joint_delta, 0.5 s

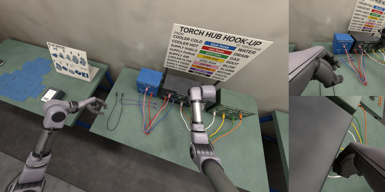R joints 22 9 83 1 -107 113, 517 -351 137, 23 43 -87, -38 -78 -49, 0, tips 15 43 124, 21 52 125, 5 51 124, -11 40 64, -27 38 57. L joints 0 42 123 76 -74 28, 421 242 279, -29 -63 -72, -95 27 14, 22, tips 15 -28 124, 22 -66 126, 5 -66 125, -11 -40 66, -27 -38 59. Torso joints 632. Base. Head 0 64. Camera 222 0 874, 44 0 -90, 0 -100 0

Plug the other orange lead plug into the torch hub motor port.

R381462631350525317517t500488501i501512500m500511501r500500502l500500502 Lt500500500i500500500r500500500l500500500 B500500500 E500500
